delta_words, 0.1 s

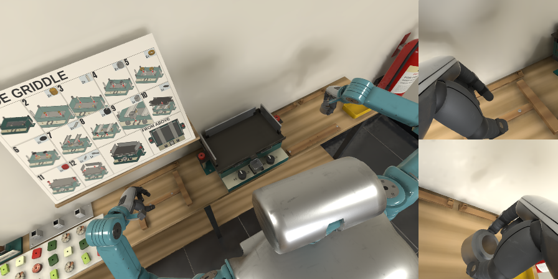R 406 786 648, 0 100 0, 6 0 100, 27, tips 16 18 124, 15 74 125, 6 45 63. L -302 752 263, 37 91 19, 45 0 -89, 20, tips 15 -22 125, 15 -72 126, 6 -44 74. Base. Camera 912, -10 83 55, 99 12 0

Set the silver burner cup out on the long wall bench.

R left 1 up 1 near 1 tipaway 0 close 15t501516497i502484497m500500500 L left 1 near 1 tipaway 0 open 1t500500500i500500500m500500499 B502472502
